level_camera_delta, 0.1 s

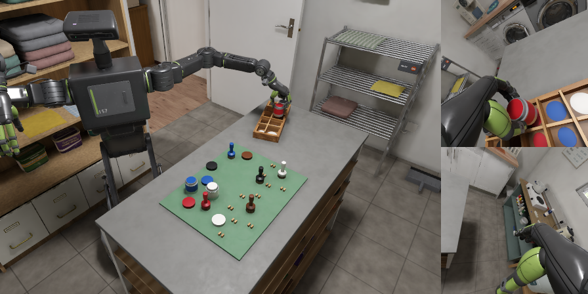R -594 527 704, 0 100 0, 34 0 -94, 96, tips 15 -12 123, 21 106 124, 4 106 125, -13 107 122, -28 104 102. L 304 796 1348, 0 100 0, -99 0 15, 43, tips 15 -16 124, 24 -74 125, 6 -74 125, -10 -43 56, -22 -42 51. Base. Camera 908, 0 62 78, 100 0 0

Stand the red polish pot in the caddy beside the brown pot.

R500500500500500500500 L500505505500500500485t503465490i498518496m500519494r500500500l501501500 B500500500
